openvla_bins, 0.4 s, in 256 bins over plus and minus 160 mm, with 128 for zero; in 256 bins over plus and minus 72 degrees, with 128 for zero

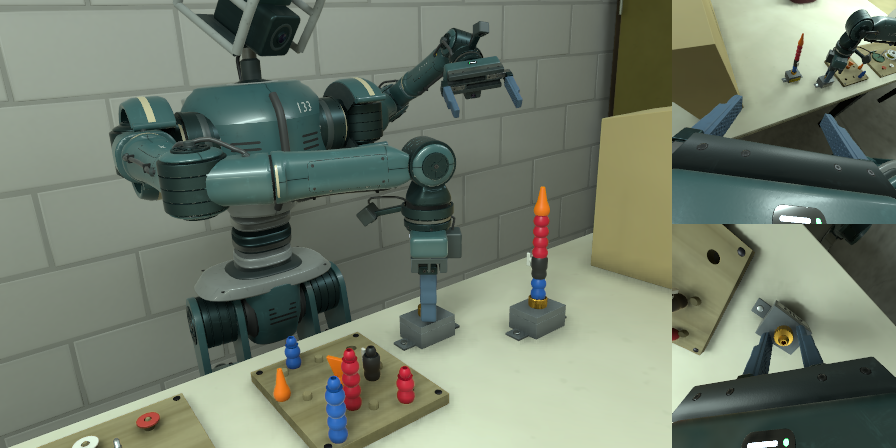R 132 117 750, 6 95 30, 13 -30 94, 35. L 291 -230 1013, 11 77 -63, -99 16 2, 110. Base. Camera 1388, -7 -95 -29

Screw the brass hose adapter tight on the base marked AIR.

128 128 128 128 126 128 49 128 128 128 128 128 128 255 128 128 128
